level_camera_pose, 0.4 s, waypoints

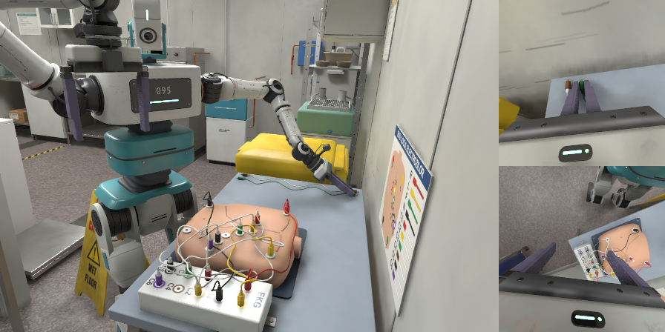R -282 165 663, 0 100 0, 74 0 68, 128. L 426 521 1178, 79 57 -23, -28 0 -96, 14. Base. Camera 538, 1 34 94, 100 -3 0
R429541416500600500574500568128 L607630545579557477472500404014 B500500500

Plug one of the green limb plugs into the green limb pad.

L606623544578559479474500403000
